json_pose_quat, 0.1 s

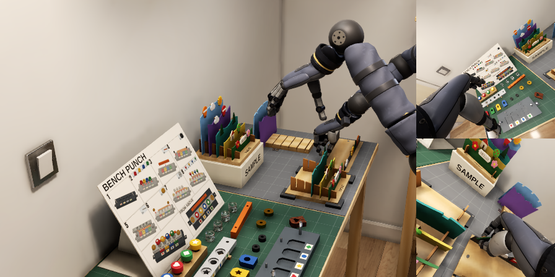R 474 -81 55, 0 0 -100, 100 1 0, 0, tips 15 36 124, 16 57 125, 6 44 73, -10 40 65, -21 39 58. L 404 459 432, 0 0 -100, -100 0 0, 96, tips 15 12 123, 21 -106 124, 4 -106 125, -13 -107 122, -28 -104 102. Base. Camera 50 1599 929, 42 -80 -43, -89 -45 -4
{"right": {"position": [0.474, -0.081, 0.055], "rotation": [0.002, 0.704, 0.711, -0.001], "gripper": 0.000, "thumb": [0.015, 0.036, 0.124], "index": [0.016, 0.057, 0.125], "middle": [0.006, 0.044, 0.073], "ring": [-0.010, 0.040, 0.065], "little": [-0.021, 0.039, 0.058]}, "left": {"position": [0.404, 0.459, 0.432], "rotation": [0.000, 0.707, -0.707, 0.000], "gripper": 0.096, "thumb": [0.015, 0.012, 0.123], "index": [0.021, -0.106, 0.124], "middle": [0.004, -0.106, 0.125], "ring": [-0.013, -0.107, 0.122], "little": [-0.028, -0.104, 0.102]}, "base": [0.000, 0.000, 0.000]}

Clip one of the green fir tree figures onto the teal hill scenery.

{"right": {"position": [0.472, -0.064, 0.085], "rotation": [0.004, 0.705, 0.709, 0.002], "thumb": [0.016, 0.046, 0.121], "index": [0.018, 0.046, 0.121], "middle": [0.006, 0.044, 0.070], "ring": [-0.010, 0.040, 0.062], "little": [-0.021, 0.039, 0.056]}}
